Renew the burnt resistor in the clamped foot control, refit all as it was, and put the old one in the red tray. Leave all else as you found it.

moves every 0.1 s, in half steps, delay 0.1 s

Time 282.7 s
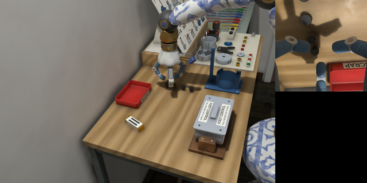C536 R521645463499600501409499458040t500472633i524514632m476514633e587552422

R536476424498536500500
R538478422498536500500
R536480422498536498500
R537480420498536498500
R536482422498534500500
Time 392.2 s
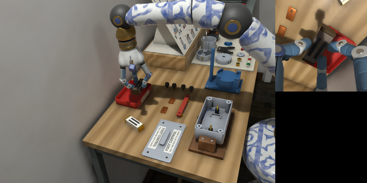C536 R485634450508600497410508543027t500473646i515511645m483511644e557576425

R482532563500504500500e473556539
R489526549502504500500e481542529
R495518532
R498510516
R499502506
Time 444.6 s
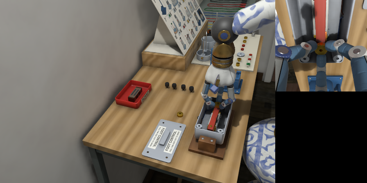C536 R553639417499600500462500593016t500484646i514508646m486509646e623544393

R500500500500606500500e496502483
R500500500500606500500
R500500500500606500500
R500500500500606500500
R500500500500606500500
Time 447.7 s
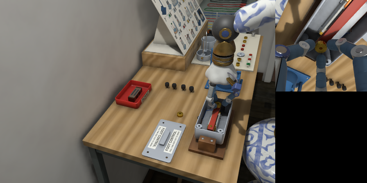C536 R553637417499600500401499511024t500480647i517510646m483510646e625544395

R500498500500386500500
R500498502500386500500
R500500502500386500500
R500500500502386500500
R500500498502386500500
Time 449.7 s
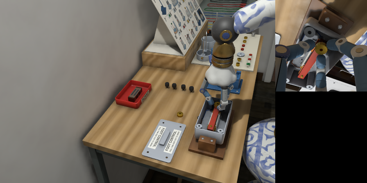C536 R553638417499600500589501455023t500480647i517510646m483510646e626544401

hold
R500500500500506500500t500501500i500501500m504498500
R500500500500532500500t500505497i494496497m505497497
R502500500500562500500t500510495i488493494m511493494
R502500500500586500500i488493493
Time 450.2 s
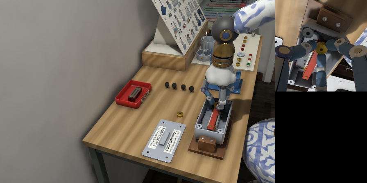C536 R553638417499600500575501434017t500484647i515508646m486509646e626544400

R500500500500598500500t500511495i487494493m511493493
R500500500498604500500t500512494i486493492m513492492
R500498500498606500500t500513493i485492491m514491491
R500498500500606500500i485492492m514491492
R500500500500606498500
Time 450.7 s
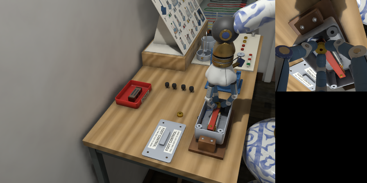C536 R553638417499600500487499401016t500484646i514508646m486508646e626544398

R500500500498606498500
R500500500500606500500e497500487
R500498498500606500500
R500498498500606500500
R500500500500604500500
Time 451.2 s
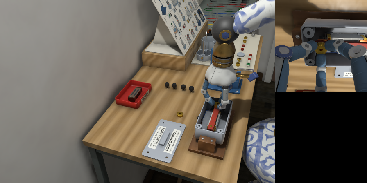C536 R553638417499600500409499458016t500484646i514508646m486508646e625544396

R500500500498606500500
R500500500498606500500
R500498500500604500500
R500498500500606500500
R500500500498606500500
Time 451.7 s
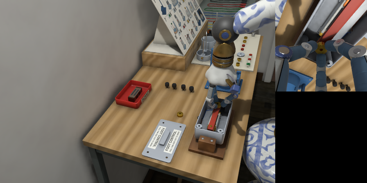C536 R553638417499600500416499555016t500484646i514508646m486508646e624544394

R500500500498606500500
R500500500500606498500
R500500500500606498500
R500500500500606500500
R500498500500606500500
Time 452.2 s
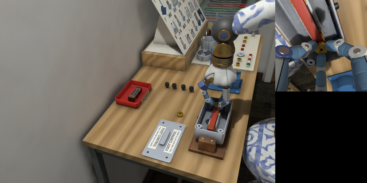C536 R553638417499600500502500600016t500484646i514508646m486508646e623544392

R500498500500606500500
R500500500500606500500e496502483
R500500500500606500500
R500500500500604500500
R500500500500604500500t500512494m513490491
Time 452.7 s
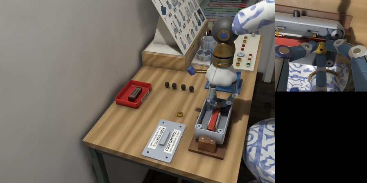C536 R553638417499600500586501551016t500484646i514508646m486508646e622544388

R500500500498592500500
R500498500498576500500
R500498500500544500500
hold
R500502500t500507497i490495495m505496498
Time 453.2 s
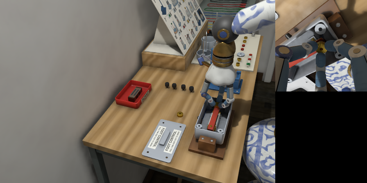C536 R553638417499600500600501498009t500489644i511506644m488505644e622545386

Rt500501500i495498498m505499499
R500500500500500500500t500502499i494497497m507498498
Rt500503499i493496496m508498497
Rt500504498i492496496m508497496
Rt500505498i491495495m509497495
R500500500500500500500t500506497i490494494m510496494
Ri489494494m511495494
Rt500507496i488493493m512495493
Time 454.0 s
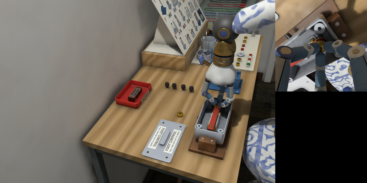C536 R553637417499600500600501497008t500489644i511506645m488505644e622545386

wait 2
R500502500t500505497i490494494m510496494
R498506500500498500500t500499500i497498498m504500498
R498506500500476500500t500493502i504502501m496504501
R498504500500444500500t500491503i506504502m494505502
R500500500500418500500t500489504i507504503m493506503
R500498502500398500500t500491503i507503503
R500496502500388500500t500497500i503501501m499501501
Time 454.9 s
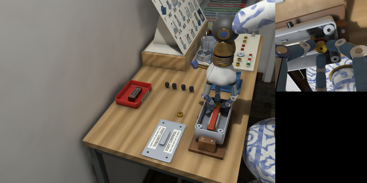C536 R553637417499600499585501553026t500478647i518510647m482510646e623544389

R500498500500386500500t500501499i501500500
R500498500500386502500i499500500
R500498500500386502500
R502500500502386500500t500501500
R500500500502388500500
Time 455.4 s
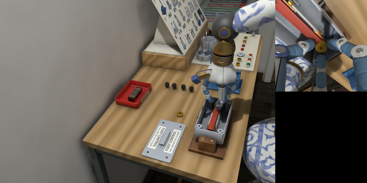C536 R553637417499600500492500600025t500479646i518511647m482510647e624544392

R500500500500386500500
R500500500500386500500
R500500500500386500500
R500500500500386500500
R500500502500388500500
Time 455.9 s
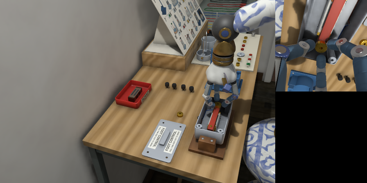C536 R553637417499600499408499540025t500480646i518511647m482510647e625544395

R500500500500386500500
R500500500500386500500
R500500500500388500500
R500500500500386502500
R500500500500386502500
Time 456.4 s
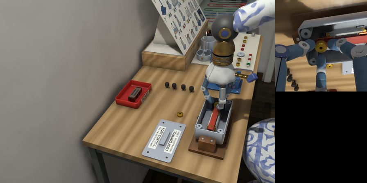C536 R553637417499600499422499437025t500480646i518511647m482510647e625544397

R500498500502386500500
R500498500502386500500
R500500500500386500500
R502500500500388500500
R500500500500386502500
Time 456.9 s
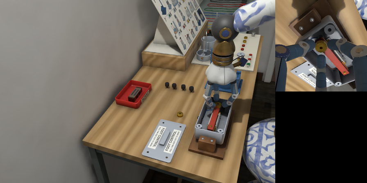C536 R553637417499600499519499402025t500480646i518511647m482510647e626544399

R500502500500386502500
R500504500500394502500
R500508500500410500500
R500506500502438500500
hold
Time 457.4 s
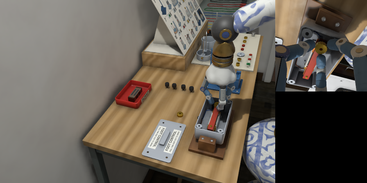C536 R553639417499600499588500453025t500480646i518511647m482510647e626544401

R500500500500496502500
hold
R500500500500500500500i499499499m501500500
Rt500504500i495497499m505497500
hold
R500498502t500504500m504497500
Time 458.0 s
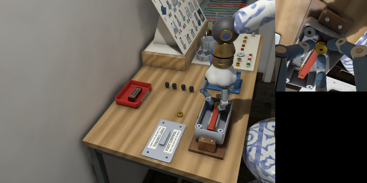C536 R553639417499600499589501455020t500482646i516509647m485509647e626544401

Rt500502499i497498498m504498498
R500500500500520500500t500506497i491494495m510494494
R500500500500550500500t500508495i489493493m513493492
R500498500500578500500t500508496i489494494m511493493
R500498500498596498500t500508496i488494494m511493493
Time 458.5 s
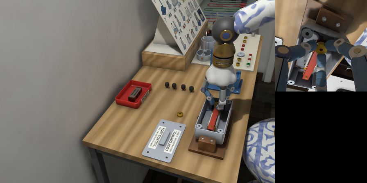C536 R553639417499600499575501433017t500483646i515508646m487509646e626544400

R500498502498604498500t500510496i486494493m512492493
R500498500500604500500t500511495i485493492m514491492
R500498500500604500500t500511495i484492491m515490491
R500498500500606498500
R500498500500606498500
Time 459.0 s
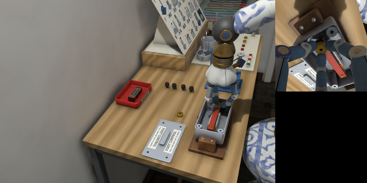C536 R553639417499600499485499401016t500484646i514508646m487508646e625544399

R502498500498606500500
R502498500498606500500
R500500500500606498500
R500500500500604498500
R500498500500606500500
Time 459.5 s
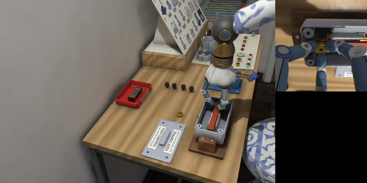C536 R553639417499600499408499460016t500484646i514508646m487508646e624544397

R500498500500606500500
R500498500498608500500
R500498500498608500500e497500485
R500498500500606500500
R500500500500606500500
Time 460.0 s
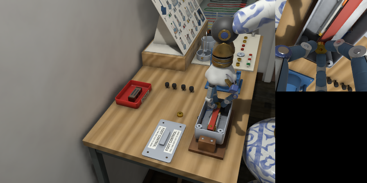C536 R553639418499600499418500557016t500484646i514508646m486508646e624544394

R500498500500606500500
R500498498498606498500
R500500500498604498500
R500500500500606500500
R500498498500606500500
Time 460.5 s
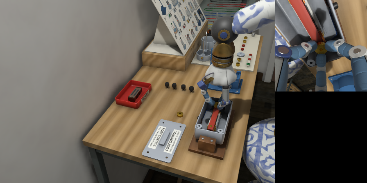C536 R553639418499600499504501600016t500484646i514508646m486508646e623544392

R500498500500606500500
R500500500500606498500
R500498500498606498500
R500498500498606500500
R500500500500598500500
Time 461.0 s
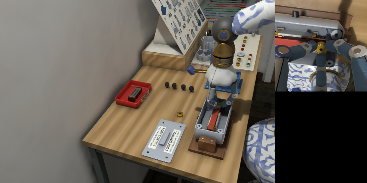C536 R553639417499600499587502549016t500484646i514508646m486508646e622544389

R500500500500584498500
R500498500500556498500
R500498500500522500500
Rt500509496i487494494m512492493
R500500500500500500500t500507497i490496495m509493495
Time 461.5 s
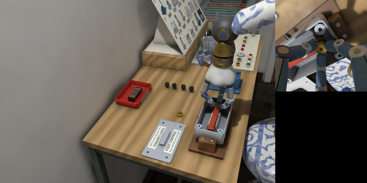C536 R553638417499600499600501498016t500484646i514508646m487508646e622544388

hold
hold
Rt500504499i495498498m505497498
Rt500500499i500499500m501500500
R500498500500478500500t500499500i501500500m499501500
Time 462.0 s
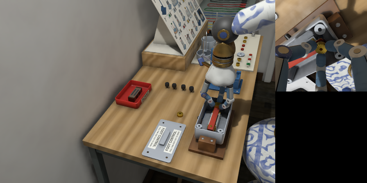C536 R553638417499600499600501498018t500483646i515509646m486508647e622544388

R500496500500446500500t500499500i501501500
R500496500500418502500t500499500
R500494502500398502500m500500499
R500494502502390500500
R500498500502388500500i501500500m498501500
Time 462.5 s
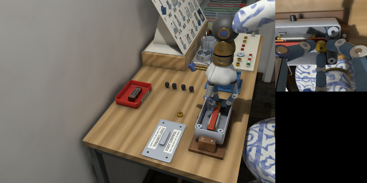C536 R553637418499600499571501570020t500481646i516510646m485509646e623544390

R500500498500388502500t500499500
R500500500500386502500
R500500502500386500500i501500500
R500500500500386500500
R500500500500386502500
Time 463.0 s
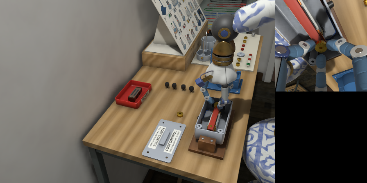C536 R553637418499600499471501596023t500480646i517510646m483510646e624544393

R500500500500386502500
R500500500502386500500
R500500500502386500500
R500500500500386502500
R500500500500386502500
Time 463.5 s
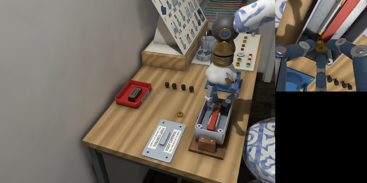C536 R553637418499600499402499519023t500480646i517510646m483510646e625544396

R500500500500388500500
R500498500502386500500
R500498500502386500500
R502500500500386500500
R500500500500386502500
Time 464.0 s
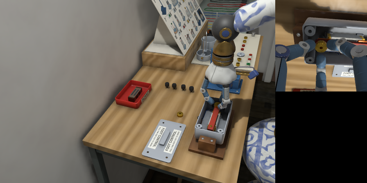C536 R553637417499600499437499422023t500480646i517510646m483510646e625544398

R500500500500386502500
R500500500502386500500
R500500500502386500500
R500500500500386502500
R500502500500386502500
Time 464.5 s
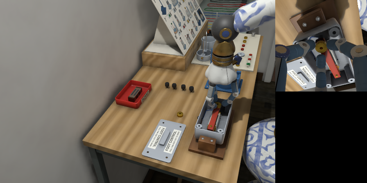C536 R553637417499600499540499408023t500480646i517510646m483510646e626544400

R500504500500396502500
R500506500500410502500
R500506500500438500500
R500502500502474500500
hold
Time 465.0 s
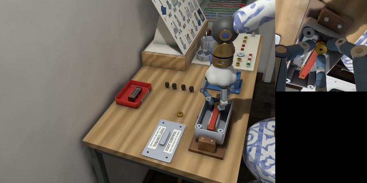C536 R553639417499600499589500454023t500480646i517510646m483510646e626544401

hold
hold
Rt500504500i496498500m504498500
R500500500
Rt500504500i496498500
R500500500500504500500t500502499i497498498m503498498
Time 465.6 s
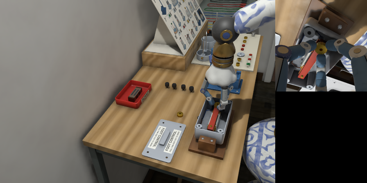C536 R553639417499600499589501454019t500483647i515509647m485509647e626544401

R500500500498532500500t500507497i491495495m509494495
R500500500498562500500t500511494i485492491m515491491
R500500500500584498500t500512494i484492491m515491491
R500500500500598498500
R500500500500606498500
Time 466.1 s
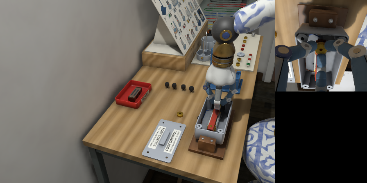C536 R553639417499600499546499411016t500484646i514507646m487508646e626544400

R500500500498606500500
R500500500498604500500
R500500500500606498500
R500500500500606498500
R500500500498606498500
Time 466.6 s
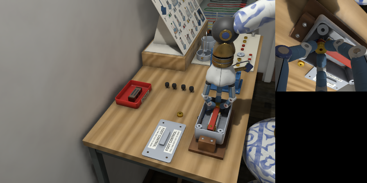C536 R553639417499600499449499414016t500484646i514507646m487508646e625544398

R500500500498606498500
R500500500498608498500i485493492m513490492
R500500500500606500500
R500500500500606500500e497502485
R500500500500606498500
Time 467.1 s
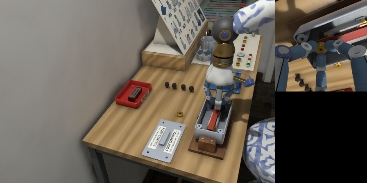C536 R553639417499600499400499497016t500484646i514508646m486508646e625544396

R500500500498606498500
R500500500498606500500
R500500500500606500500
R500500500500604498500
R500500500498606498500
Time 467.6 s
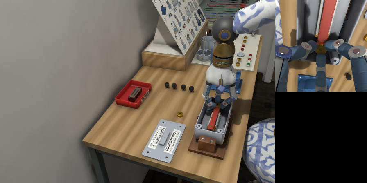C536 R553639418499600499445500583016t500484646i514508646m486508646e624544394

R500500500498606500500
R500500500500606500500
R500500500500608498500
R500500500498606498500
R500500500500604500500
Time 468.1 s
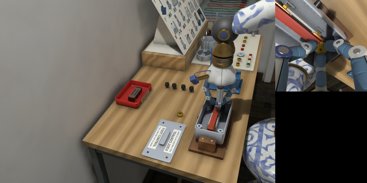C536 R553639418499600498542502591016t500484646i514508646m486508646e623544392

R500500500500606498500
R500500500498606498500
R500500500498604500500
R500500500500592500500
R500500500500576498500t500509496i487496494m510491494
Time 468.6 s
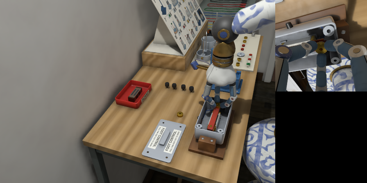C536 R553639418498600498598502518015t500484646i514506646m487508645e623544389

R500502500500544498500t500505498i492499497m504494498
R500504500t500502499i495501499m500496500
R498506500500502500500i496500498m503497498
Rt500499500i495499498m504496498
R500500500t500501500i494498497m506496497
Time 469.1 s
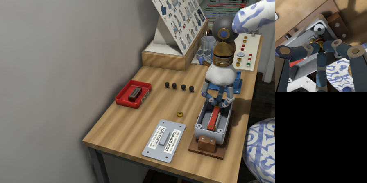C536 R553638418499600499600501497009t500488643i512505644m489508645e622544389

Ri492498497m507495497
Rt500503499i492497496m508495496
Rt500504498i491497495m509494495
R500500500i490496495m510494494
Rt500505497i489496494m511493493
Rt500506496i488495493
Rt500506497
Rm512493493
R498502500t500505498i490496495m510494494
R498506500t500499500i496500498m503498498
R498506500500480500500t500493502i503504501m496502501
R498502500500448500500t500492503i506505502m494503502
